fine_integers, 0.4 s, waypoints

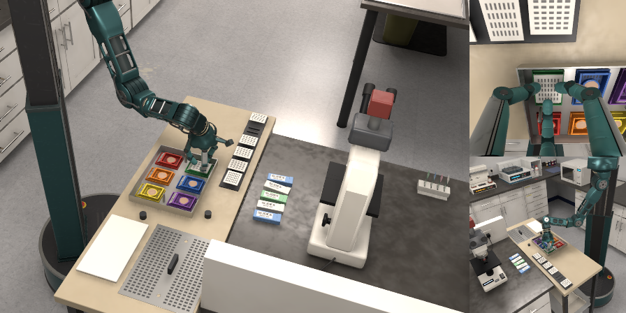R 377 -320 930, 0 1 -100, -87 -49 0, 28, tips 0 -22 152, 20 11 152, -19 11 152. Base. Camera 94 -1601 2136, 22 71 -66, 97 -23 8
37684,-31969,93008,-27065,15881,118,2808,0,-2229,15195,1956,1129,15192,-1918,1107,15231,0,0,0

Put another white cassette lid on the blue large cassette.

42717,-28011,95008,-27156,15753,-102,6830,0,-4287,15263,3680,2189,15191,-3675,2156,15233,-1,0,3
